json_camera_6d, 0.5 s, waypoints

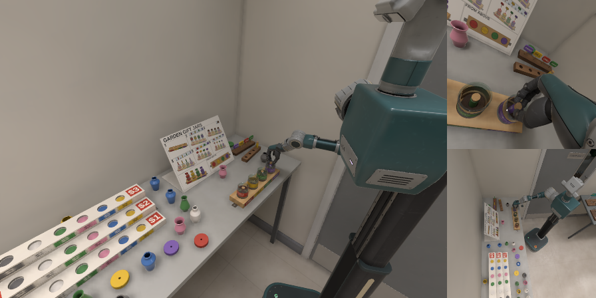R 271 72 1198, -9 85 52, -55 -48 69, 9, tips 15 34 124, 24 59 126, 6 58 125, -10 43 56, -22 42 51. Base. Camera 780, 3 -85 -53
{"arm": {"position": [0.271, 0.072, 1.198], "rotation": [-0.831, 0.222, -0.509, -0.548, -0.479, 0.685], "gripper": 0.009, "thumb": [0.015, 0.034, 0.124], "index": [0.024, 0.059, 0.126], "middle": [0.006, 0.058, 0.125], "ring": [-0.010, 0.043, 0.056], "little": [-0.022, 0.042, 0.051]}, "base": [0.000, 0.000, 0.000]}

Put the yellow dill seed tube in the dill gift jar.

{"arm": {"position": [0.266, 0.017, 1.217], "rotation": [-0.831, 0.222, -0.509, -0.548, -0.479, 0.685], "gripper": 0.019, "thumb": [0.015, 0.030, 0.124], "index": [0.023, 0.065, 0.126], "middle": [0.006, 0.064, 0.125], "ring": [-0.010, 0.040, 0.063], "little": [-0.021, 0.039, 0.058]}, "base": [0.000, 0.000, 0.000]}
